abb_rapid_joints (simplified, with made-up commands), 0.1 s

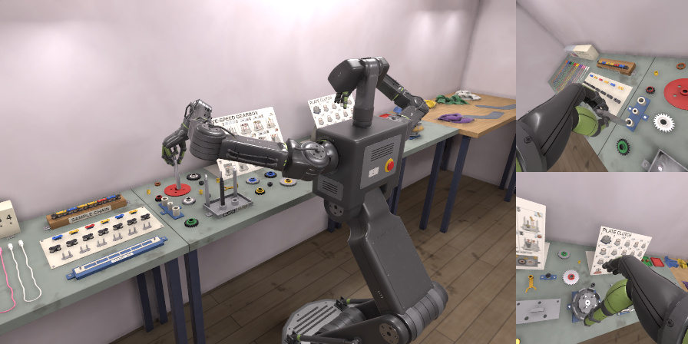R joints 93 78 -56 105 73 -96 55, 457 -430 324, 9 15 -98, 86 -51 0, 96, tips 15 -12 123, 21 106 124, 4 106 125, -13 107 122, -28 104 102. L joints 125 62 -118 96 68 -92 91, 513 441 234, 1 0 -100, -49 -87 -1, 8, tips 16 -37 123, 23 -61 125, 6 -58 125, -10 -43 56, -22 -42 51. Torso joints 392. Base. Camera -664 983 769, 71 -57 -42, -62 -78 -1
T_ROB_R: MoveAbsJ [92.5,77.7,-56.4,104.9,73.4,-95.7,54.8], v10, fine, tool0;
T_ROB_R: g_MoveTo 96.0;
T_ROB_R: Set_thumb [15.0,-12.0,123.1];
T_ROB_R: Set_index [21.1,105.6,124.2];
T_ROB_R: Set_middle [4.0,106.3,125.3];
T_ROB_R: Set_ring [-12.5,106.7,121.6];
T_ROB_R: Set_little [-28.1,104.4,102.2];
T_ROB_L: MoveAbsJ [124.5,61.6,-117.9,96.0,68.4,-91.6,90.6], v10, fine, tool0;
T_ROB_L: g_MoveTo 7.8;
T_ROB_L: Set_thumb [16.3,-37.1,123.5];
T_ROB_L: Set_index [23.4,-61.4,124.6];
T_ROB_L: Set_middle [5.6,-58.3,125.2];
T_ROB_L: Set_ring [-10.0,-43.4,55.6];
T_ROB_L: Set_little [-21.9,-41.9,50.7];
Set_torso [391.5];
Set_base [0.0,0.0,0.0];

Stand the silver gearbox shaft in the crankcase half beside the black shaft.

T_ROB_R: MoveAbsJ [92.4,77.8,-56.5,105.0,73.4,-95.5,54.8], v10, fine, tool0;
T_ROB_L: MoveAbsJ [128.5,59.9,-115.5,99.4,71.3,-96.4,89.4], v300, fine, tool0;
T_ROB_L: g_MoveTo 0.0;
T_ROB_L: Set_thumb [17.1,-55.2,116.1];
T_ROB_L: Set_index [22.4,-53.3,121.7];
T_ROB_L: Set_middle [5.4,-47.7,120.2];
T_ROB_L: Set_ring [-10.2,-43.6,55.4];
T_ROB_L: Set_little [-21.4,-41.4,50.6];
